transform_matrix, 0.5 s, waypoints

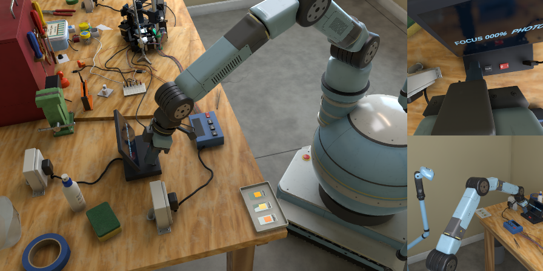R 529 796 48, 30 30 -91, 71 -71 -1, 0. Camera -33 1338 904, 39 -58 -71, -85 -52 -4
matrix: 0.643 0.706 0.297 0.529 0.638 -0.709 0.302 0.796 0.424 -0.005 -0.906 0.048; gripper: 0.000

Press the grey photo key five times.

matrix: 0.646 0.700 0.304 0.528 0.635 -0.714 0.295 0.797 0.424 0.003 -0.906 0.040
